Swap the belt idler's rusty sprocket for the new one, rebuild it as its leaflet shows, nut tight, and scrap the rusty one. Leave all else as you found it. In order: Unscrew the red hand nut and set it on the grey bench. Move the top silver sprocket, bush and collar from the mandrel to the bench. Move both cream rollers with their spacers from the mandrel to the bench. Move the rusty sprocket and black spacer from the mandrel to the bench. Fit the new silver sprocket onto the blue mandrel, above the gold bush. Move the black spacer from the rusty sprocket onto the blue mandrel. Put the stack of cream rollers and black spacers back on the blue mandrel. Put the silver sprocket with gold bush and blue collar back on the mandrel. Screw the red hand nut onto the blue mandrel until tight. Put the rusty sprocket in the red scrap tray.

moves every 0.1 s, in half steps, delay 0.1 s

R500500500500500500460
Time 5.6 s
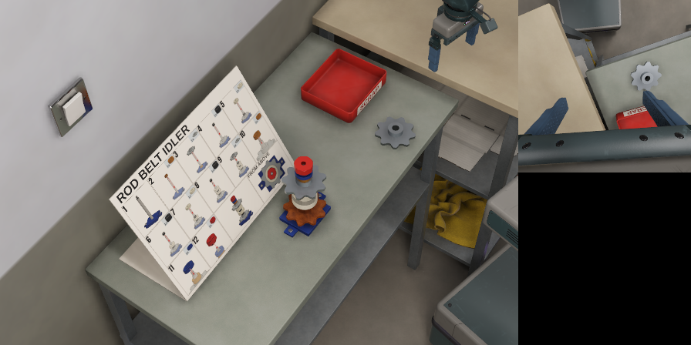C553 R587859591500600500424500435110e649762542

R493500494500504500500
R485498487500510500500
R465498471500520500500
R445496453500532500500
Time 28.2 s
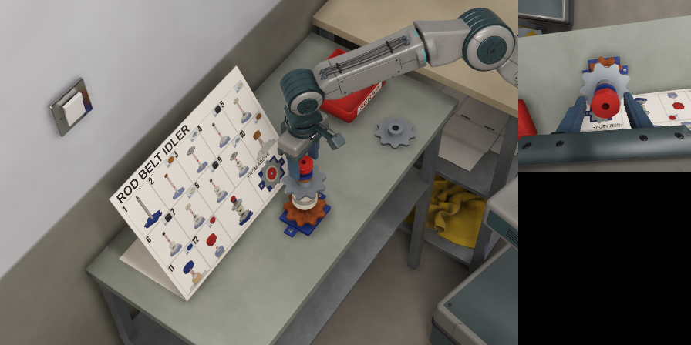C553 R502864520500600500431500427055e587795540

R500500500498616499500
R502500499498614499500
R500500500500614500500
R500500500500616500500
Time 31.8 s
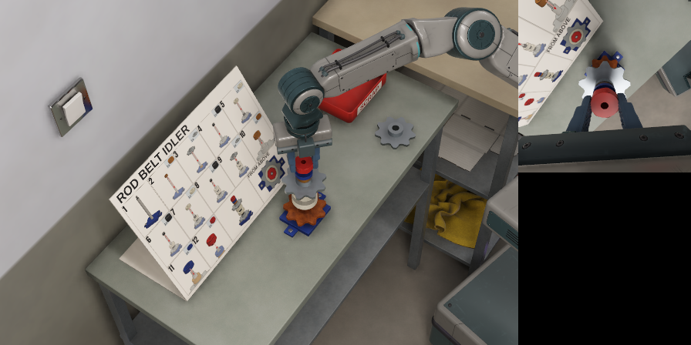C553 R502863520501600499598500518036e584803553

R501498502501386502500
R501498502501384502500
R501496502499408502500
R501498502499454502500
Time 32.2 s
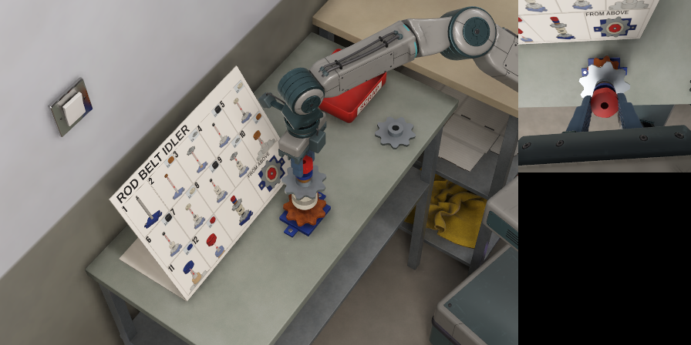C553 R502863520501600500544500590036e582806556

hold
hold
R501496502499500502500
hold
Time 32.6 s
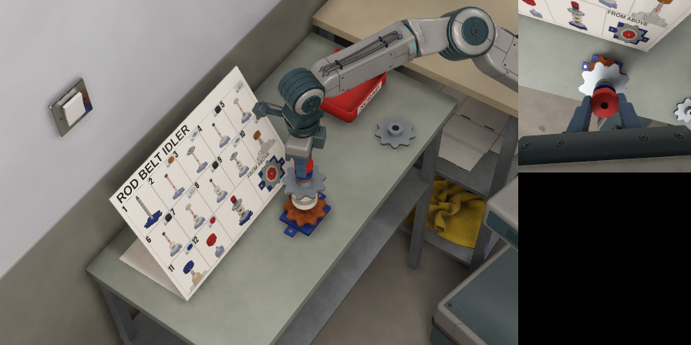C553 R502863520501600500524500597036e582807557

R501494502
R501492502
R501490502
R502498501
hold
R502498501500500500500
hold
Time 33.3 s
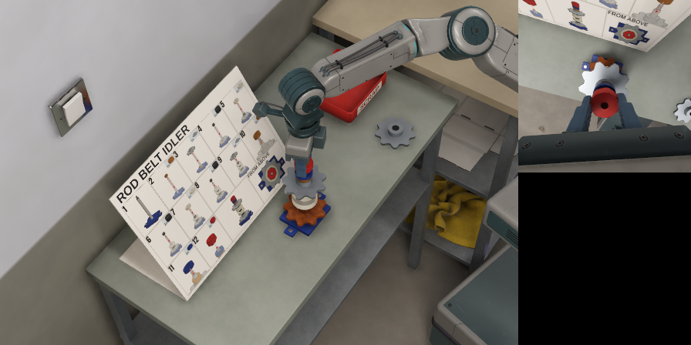C553 R502863520500600500524500597036e582807557

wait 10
R502498501500548500518
R501498502499594502500
R500498500499614502500
R500500500500616500500
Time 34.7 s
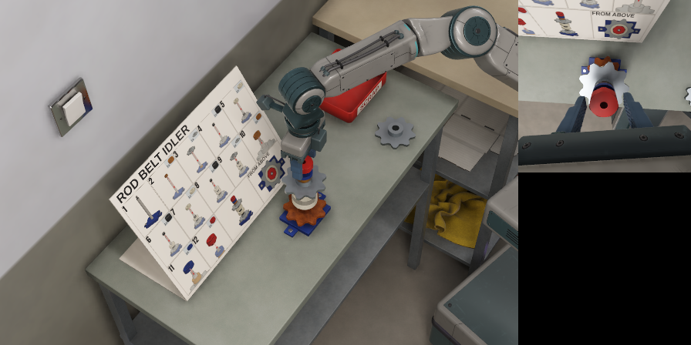C553 R502863520500600500554500584054e583805556

R500502500500616500500
R500500500500616500500e506488487
R502498501500616500500
R500500500500616500500
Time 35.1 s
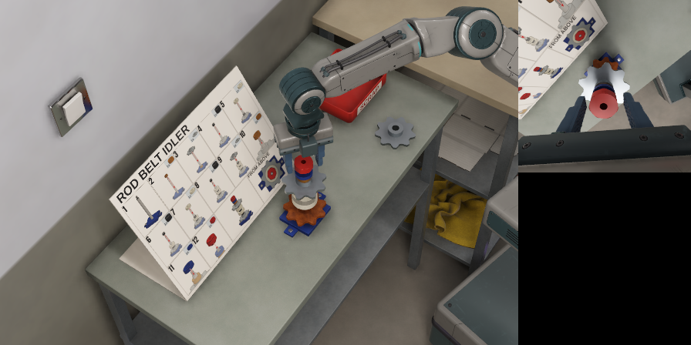C553 R502863520500600500599500517054e584802552

R501500498499614502500
R500498500499614502500
R500500500498616499500
R500500500498616499500
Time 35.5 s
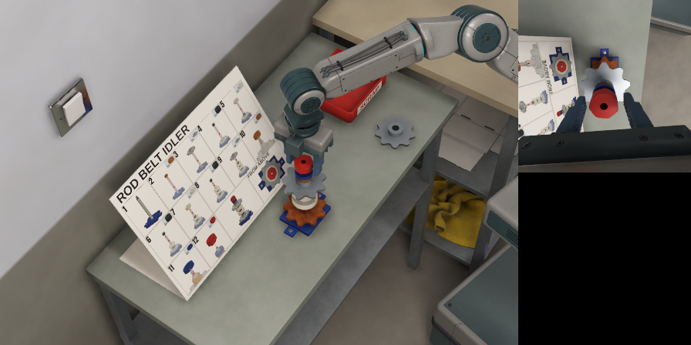C553 R502863520500600500579500439054e586799548

R500500500500616500500e504494485
R502498501500616500500
R500500500500616500500
R500500500500614500500
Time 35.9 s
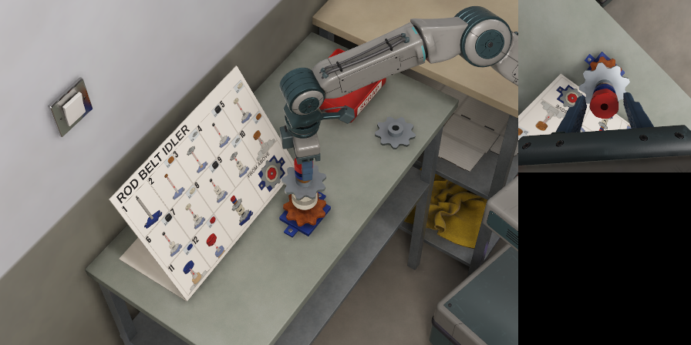C553 R502863520500600500507500400054e587797545

R500500500499614502500
R502498501499616502500
R502498501500616500500
R500500500498616499500
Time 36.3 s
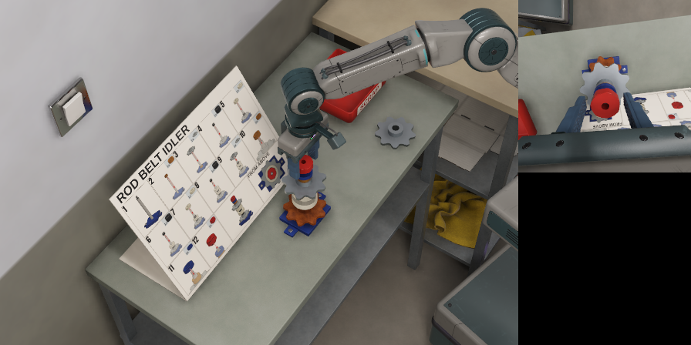C553 R502863520500600500439500421054e588795540

R500500500500616500500
R500500500500616500500
R501500498499614502500
R500500500499606502500
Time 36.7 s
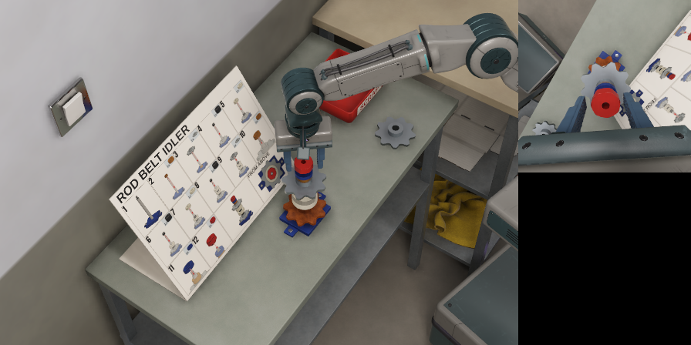C553 R502863520500600500400500503054e588794535

R502498501500570500500
Re499502504
R499500502500504500500
hold
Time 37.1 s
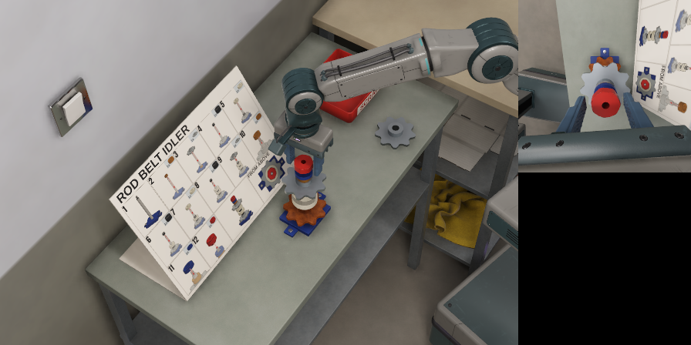C553 R502863520500600500414500552054e589793532

R500500500500492500470
R500500500500454500500
R500500500500412500500
R502500501500388500500
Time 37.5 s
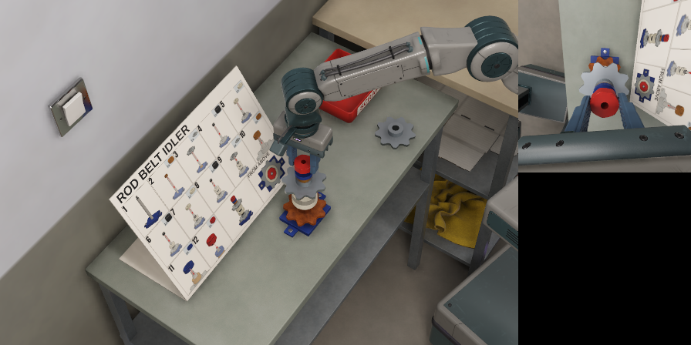C553 R502863520500600500409500541039e589794533

R502498501500384500500
R502498501500384500500
R502498501501384498500
R502498501502384499500
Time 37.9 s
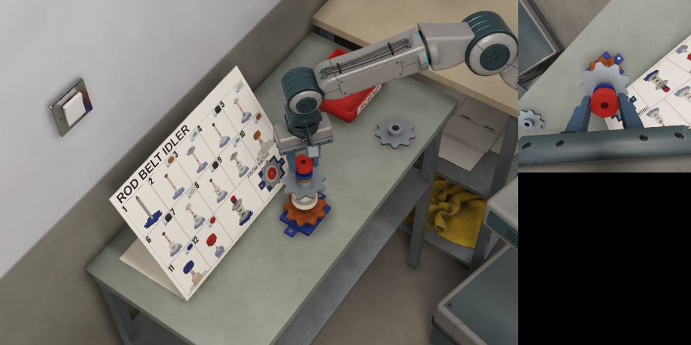C553 R502863520500600500408500461039e588794538

R504498501502384501500
R504498501502384501500
R504498501502384499500
R504498501502384499500e493512525
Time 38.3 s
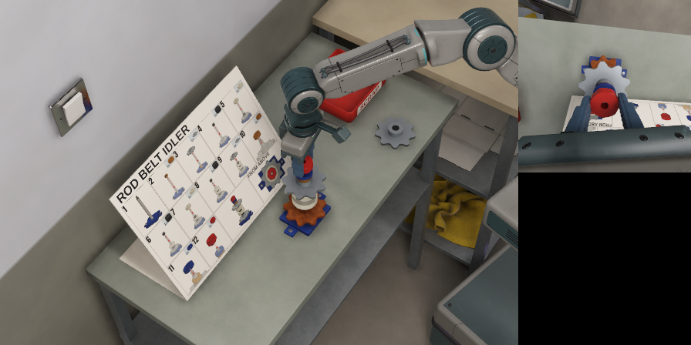C553 R502863520500600500467499406039e587795542

R504498501502384499500
R504496501502384499500
R504496501502384499500
R504496501502384501500
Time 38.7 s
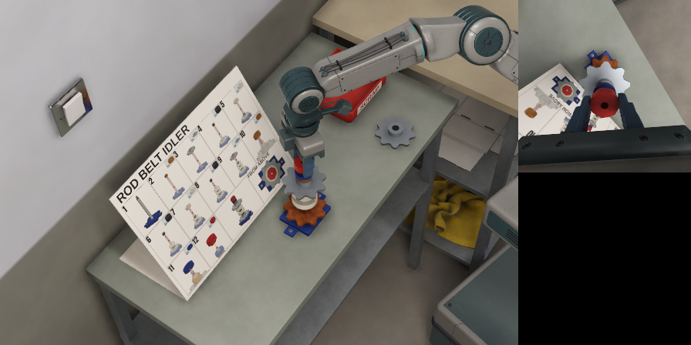C553 R502863520500600499548499412039e586798547

R504496501502384501500
R503496503502384501500
R503496503502384501500e494516521
R503496503502384501500
